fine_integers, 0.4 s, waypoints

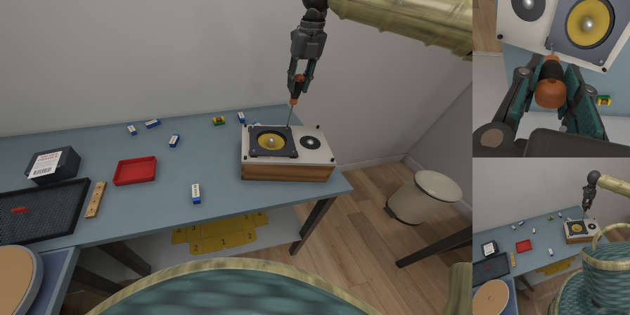R 738 -162 296, -1 0 -100, -4 100 0, 30. Base. Head 3 46. Camera 130 4 569, 69 4 -72, 6 -100 0
73801,-16223,29639,654,-31308,-68,3046,0,0,0,580,8017

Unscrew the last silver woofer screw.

73856,-16130,29663,-12379,-28759,-19,2120,-4,2,-1,574,8017
